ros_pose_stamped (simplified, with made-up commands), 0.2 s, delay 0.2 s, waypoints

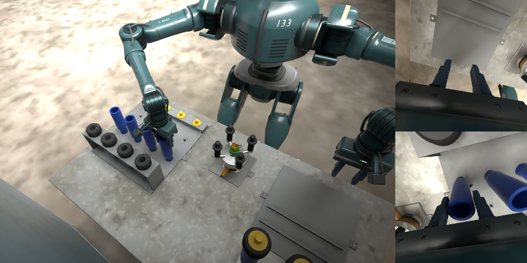R 483 -208 840, -1 -1 -100, -9 -100 1, 46. L 416 367 950, 1 0 -100, -4 -100 0, 40. Base. Camera 868 186 1537, -54 -34 -77, -48 88 -5
right_pose: {position: {x: 0.4833, y: -0.2085, z: 0.8396}, orientation: {x: 0.999, y: -0.043, z: -0.004, w: 0.004}}
right_gripper: {position: 0.0464}
left_pose: {position: {x: 0.4161, y: 0.3667, z: 0.9498}, orientation: {x: -1.000, y: 0.018, z: -0.006, w: 0.000}}
left_gripper: {position: 0.0399}
base: {forward: 0.0000, left: 0.0000, turn_left: 0.000}

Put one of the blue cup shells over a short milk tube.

right_pose: {position: {x: 0.4833, y: -0.2085, z: 0.8456}, orientation: {x: 0.999, y: -0.044, z: -0.007, w: 0.002}}
right_gripper: {position: 0.0366}
left_pose: {position: {x: 0.4170, y: 0.3668, z: 0.9501}, orientation: {x: -1.000, y: 0.024, z: -0.004, w: -0.002}}
base: {forward: -0.0001, left: 0.0000, turn_left: 0.000}
